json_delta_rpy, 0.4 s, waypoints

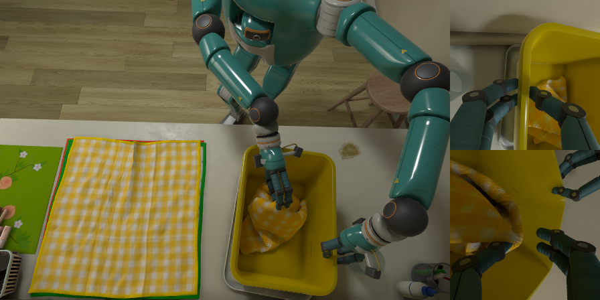R 577 391 208, 52 65 -55, 31 45 84, 33, tips 0 -26 146, 12 24 147, -12 24 147. L 612 573 202, 36 -7 -93, 47 -85 25, 5, tips 0 11 145, 12 -15 146, -12 -7 146. Camera 814 356 960, -33 -20 -92, -60 80 4

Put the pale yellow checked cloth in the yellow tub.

{"right": {"position": {"x": -17.1, "y": -42.9, "z": 94.0}, "rotation": {"roll": -6.8, "pitch": -2.1, "yaw": 6.9}, "grip": 0.37, "thumb": {"thumb_x": 0.0, "thumb_y": -6.6, "thumb_z": 0.0}, "index": {"index_x": 0.0, "index_y": 6.5, "index_z": 0.3}, "middle": {"middle_x": 0.0, "middle_y": 6.9, "middle_z": 0.0}}, "left": {"position": {"x": -0.2, "y": -0.2, "z": 0.9}, "rotation": {"roll": 0.1, "pitch": 0.0, "yaw": 0.0}, "grip": 0.00, "thumb": {"thumb_x": 0.0, "thumb_y": -3.4, "thumb_z": -1.3}, "index": {"index_x": 0.0, "index_y": 6.1, "index_z": -2.1}, "middle": {"middle_x": 0.0, "middle_y": 2.3, "middle_z": -1.0}}}
